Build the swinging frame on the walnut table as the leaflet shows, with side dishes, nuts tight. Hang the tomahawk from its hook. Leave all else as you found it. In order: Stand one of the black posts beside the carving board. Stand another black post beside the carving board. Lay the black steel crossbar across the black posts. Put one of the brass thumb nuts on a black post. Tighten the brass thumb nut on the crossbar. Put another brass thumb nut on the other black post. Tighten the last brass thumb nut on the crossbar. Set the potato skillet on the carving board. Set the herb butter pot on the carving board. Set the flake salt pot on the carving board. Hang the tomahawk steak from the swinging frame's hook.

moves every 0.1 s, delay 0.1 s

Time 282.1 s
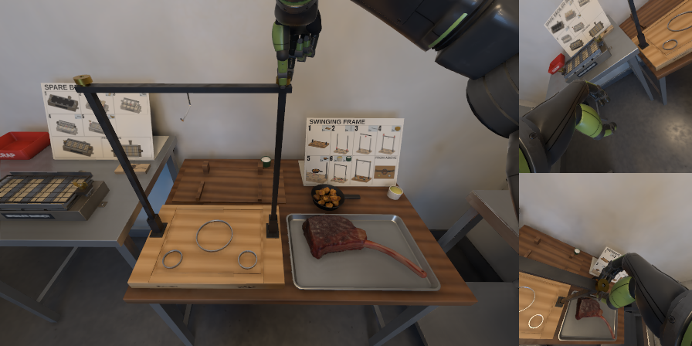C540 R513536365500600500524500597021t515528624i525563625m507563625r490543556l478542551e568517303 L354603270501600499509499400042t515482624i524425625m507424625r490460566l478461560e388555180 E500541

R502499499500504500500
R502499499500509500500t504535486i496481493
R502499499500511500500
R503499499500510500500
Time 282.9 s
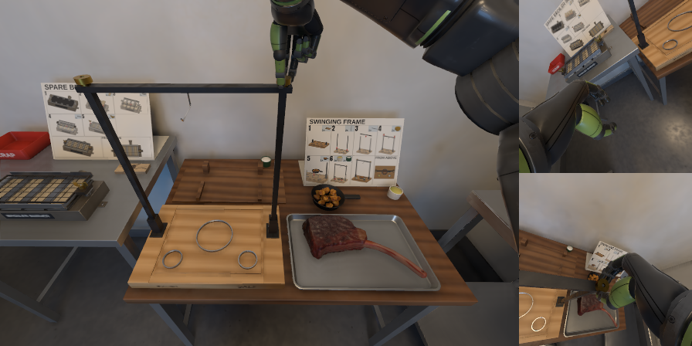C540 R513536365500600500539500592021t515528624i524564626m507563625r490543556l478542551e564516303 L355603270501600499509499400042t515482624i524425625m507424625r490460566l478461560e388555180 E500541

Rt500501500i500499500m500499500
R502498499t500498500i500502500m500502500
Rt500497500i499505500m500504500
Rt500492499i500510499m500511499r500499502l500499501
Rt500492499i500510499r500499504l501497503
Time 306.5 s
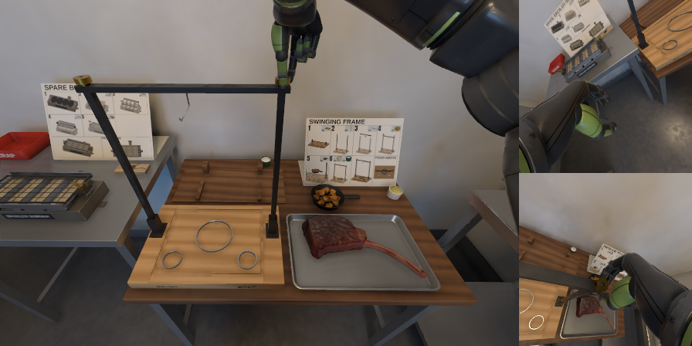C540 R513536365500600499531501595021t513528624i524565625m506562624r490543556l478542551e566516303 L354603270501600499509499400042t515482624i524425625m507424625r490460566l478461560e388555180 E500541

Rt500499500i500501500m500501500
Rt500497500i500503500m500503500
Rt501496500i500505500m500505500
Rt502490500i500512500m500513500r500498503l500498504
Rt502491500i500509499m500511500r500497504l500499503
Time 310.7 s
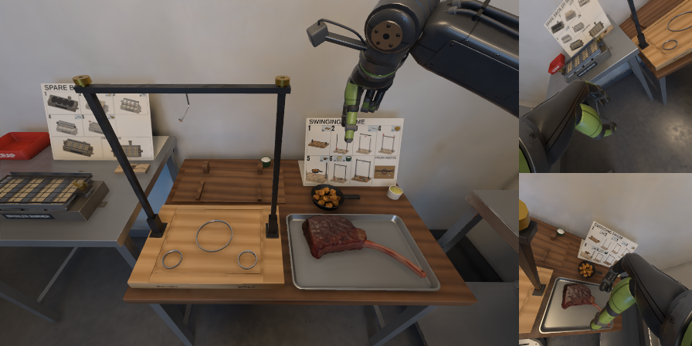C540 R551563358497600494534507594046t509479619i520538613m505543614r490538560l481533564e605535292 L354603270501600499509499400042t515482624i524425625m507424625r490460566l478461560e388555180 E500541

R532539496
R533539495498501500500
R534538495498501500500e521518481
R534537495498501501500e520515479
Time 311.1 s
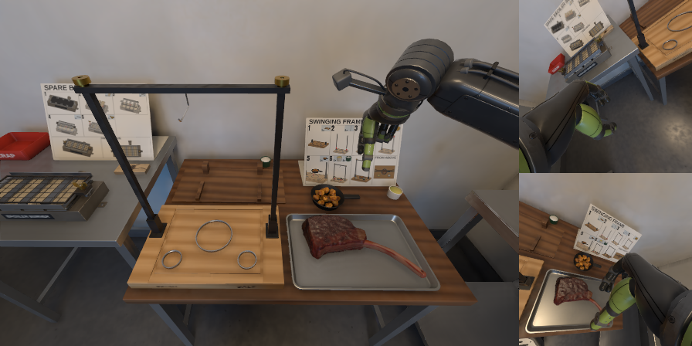C540 R564580356496599490535511593046t509479619i520538613m505543614r490538560l481533564e615544285 L354603270501600499509499400042t515482624i524425625m507424625r490460566l478461560e387555180 E500541

R534537495498501501500e519515478
R533538494498501500500
R533538495498500500500
R533538496498500501500
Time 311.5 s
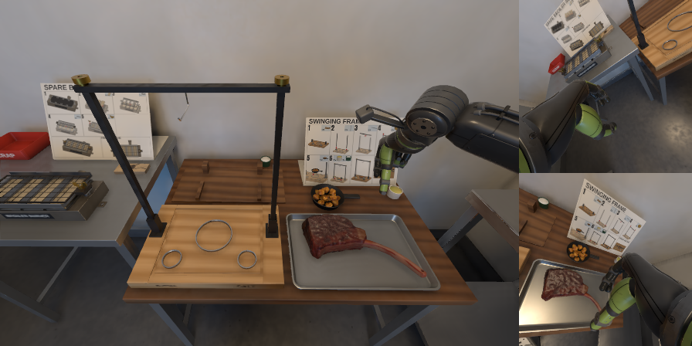C540 R578596354495599487536514592046t509479619i520538613m505543614r490538560l481533564e622551276 L354602270501600499509499400042t515482624i524425625m507424625r490460566l478461560e387555180 E500541

R531536497
R519522498499501500500
R507507499
hold
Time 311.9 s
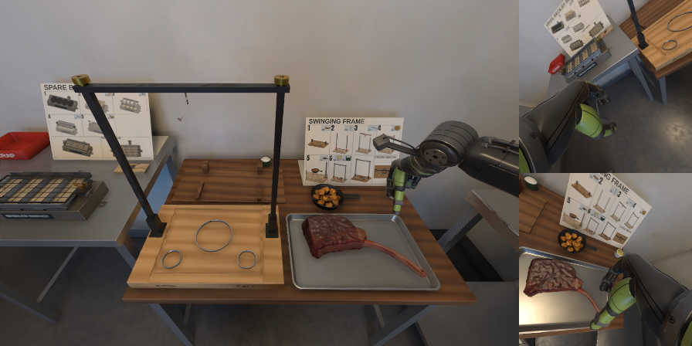C540 R588608352494599485536516592046t509479619i520538613m505543614r490538560l481533564e624554272 L354602270501600499509499400042t515482624i524425625m507424625r490460566l478461560e387555180 E500541

hold
hold
hold
R500500500
R499500501
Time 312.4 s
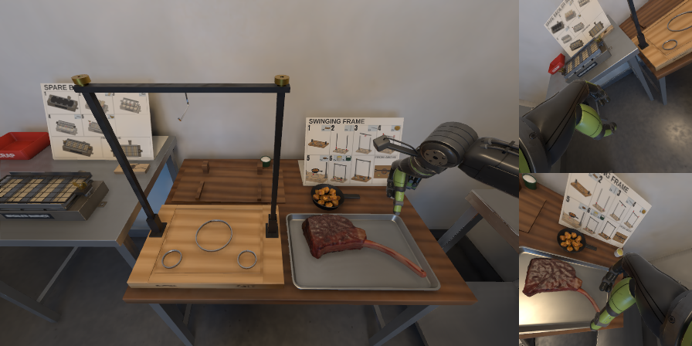C540 R588608352494599485536516592046t509479619i520538613m505543614r490538560l481533564e624554272 L354602270501600499509499400042t515482624i524425625m507424625r490460566l478461560e387555180 E500541

hold
hold
hold
B502497504
B508488517
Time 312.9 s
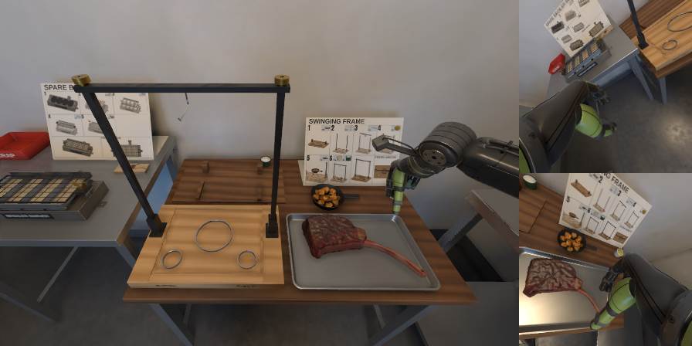C540 R588608352494599485536516592046t509479619i520538613m505543614r490538560l481533564e624554273 L354602270501600499509499400042t515482624i524425625m507424625r490460566l478461560e388555180 E500541

B517476534
R505502503 B526465549
B533457560
B536454565
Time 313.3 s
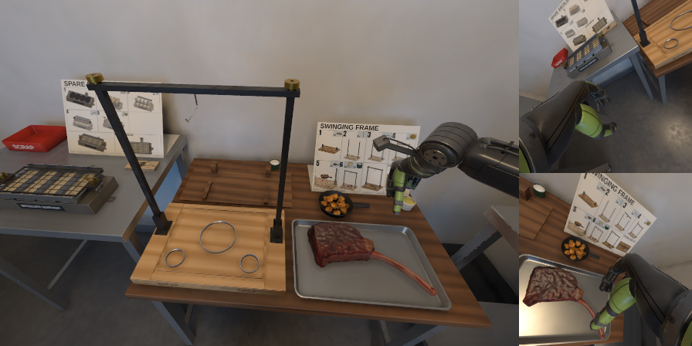C540 R590608353494599486536516592046t509479619i520538613m505543614r490538560l481533564e627555278 L355602271501600499509499400042t515482624i524425625m507424625r490460566l478461560e393555181 E500541

B535455565
B530460558
B524468547
B516479531
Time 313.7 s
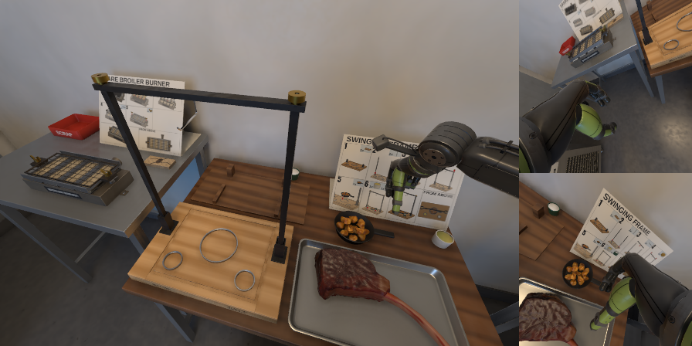C541 R587609352494599485536517592046t509479619i520538613m505543614r490538560l481533564e622554271 L353602270500600499509499400042t515482624i524425625m507424625r490460566l478461560e385555179 E500541

B507491513
hold
hold
hold
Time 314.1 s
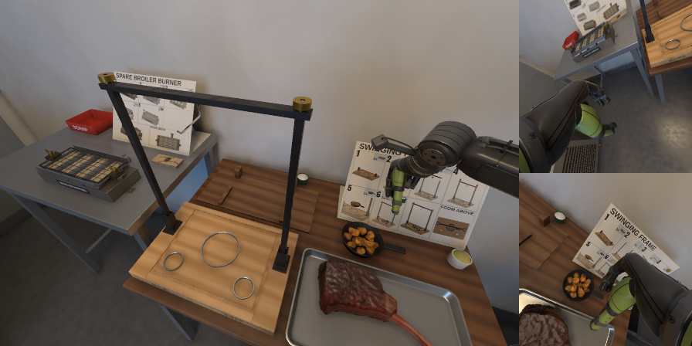C541 R587608352494599485536516592046t509479619i520538613m505543614r490538560l481533564e624554272 L353602270501600499509499400042t515482624i524425625m507424625r490460566l478461560e387555179 E500541

hold
hold
hold
hold
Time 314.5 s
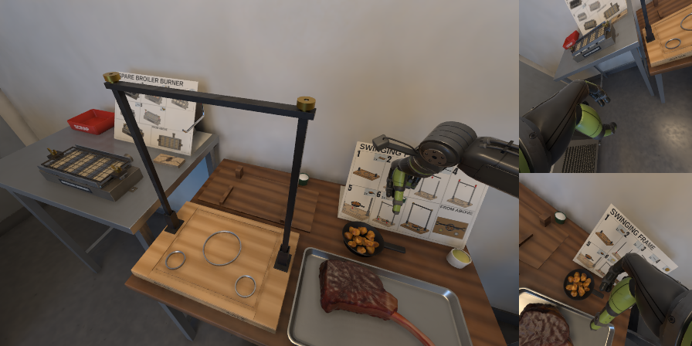C540 R588608352494599485536516592046t509479619i520538613m505543614r490538560l481533564e624554272 L354602270501600499509499400042t515482624i524425625m507424625r490460566l478461560e387555180 E500541

hold
hold
R510519499
R521539499499500500500
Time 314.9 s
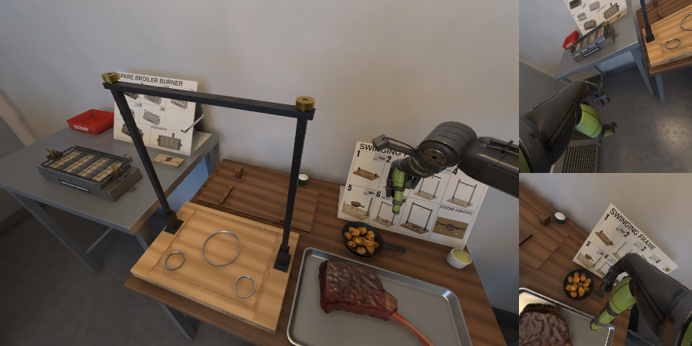C540 R588609353494599485536516592046t509479619i520538613m505543614r490538560l481533564e624555272 L354602270501600499509499400042t515482624i524425625m507424625r490460566l478461560e387555180 E500541

R527549499
R526548501
R524547503500500501500
R522547505
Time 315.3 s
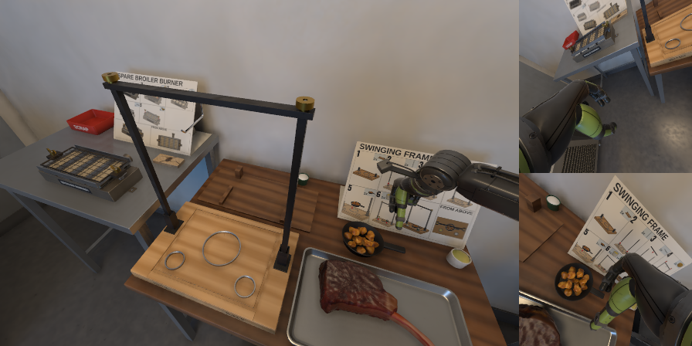C540 R599629352494598484536517592046t509479619i520538613m505543614r490538560l481533564e625562270 L354602270501600499509499400042t515482624i524425625m507424625r490460566l478461560e387555180 E500541

R520548506500500500500e494514509
R518549508e491515513
R517547509e489517515
R515544508
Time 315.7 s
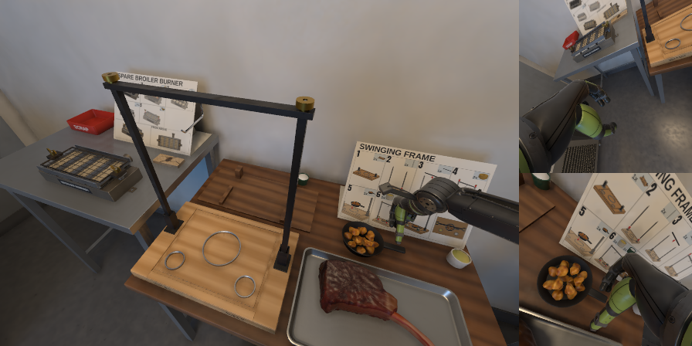C540 R607650355493598483536518591046t509479619i520538613m505543614r490538560l481533564e622568274 L354602270501600499509499400042t515482624i524425625m507424625r490460566l478461560e387555180 E500541

R511534506
R506522504500500500500
R503509503
R501502501
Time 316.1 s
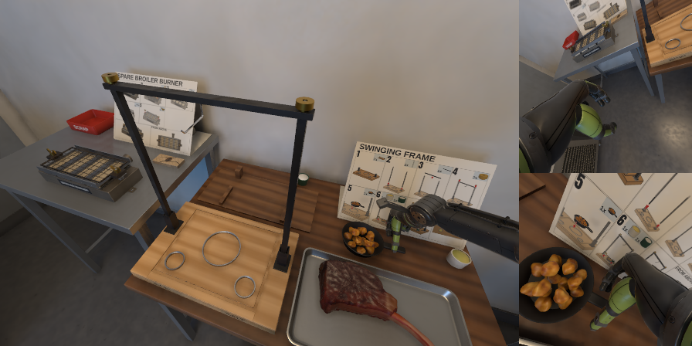C540 R611663357493598483536519592046t509479619i520538613m505543614r490538560l481533564e618574278 L354602270501600499509499400042t515482624i524425625m507424625r490460566l478461560e387555180 E500541

hold
hold
R500500500
R501503500
R501505500
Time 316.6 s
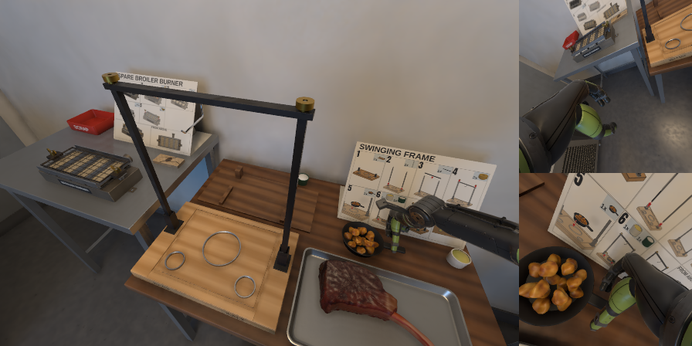C540 R611664357494598483536518592046t509479619i520538613m505543614r490538560l481533564e618574278 L354602270501600499509499400042t515482624i524425625m507424625r490460566l478461560e387555180 E500541

R500505499
R500504499
R501505499
R501505500
